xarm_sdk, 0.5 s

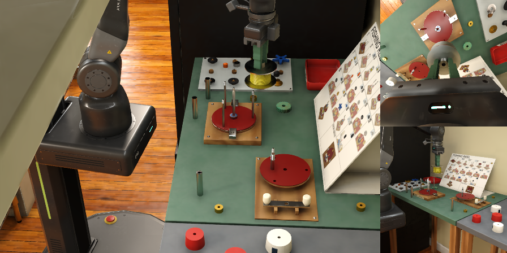R 497 70 212, 0 0 -100, 26 97 0, 22. Base. Camera 729 -1367 1041, -24 78 -58, 96 26 -4
arm.set_servo_cartesian([497.3, 70.3, 212.0, -179.9, 0.3, 165.2])
arm.set_gripper_position(166)
base.move(0.0, 0.0, 0.0)

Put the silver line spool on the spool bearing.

arm.set_servo_cartesian([423.9, 71.3, 190.9, -180.0, 0.0, 174.4])
arm.set_gripper_position(0)
base.move(-0.2, 0.1, 0.0)
